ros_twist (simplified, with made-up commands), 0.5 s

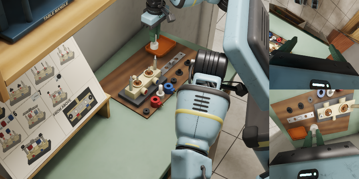R 565 -331 183, 0 0 -100, 41 91 0, 14. L 331 155 301, 0 0 -100, 0 100 0, 110. Base. Camera 320 846 1110, 19 -68 -71, -97 -26 -1

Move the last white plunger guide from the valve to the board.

right_twist: {linear: {x: -0.001, y: -0.077, z: -0.187}, angular: {x: 0.00, y: 0.00, z: 0.00}}
right_gripper: {position: 0.011}
left_twist: {linear: {x: 0.000, y: 0.000, z: 0.000}, angular: {x: 0.00, y: 0.00, z: 0.00}}
left_gripper: {position: 0.110}
cmd_vel: {linear: {x: 0.000, y: 0.000}, angular: {z: 0.000}}
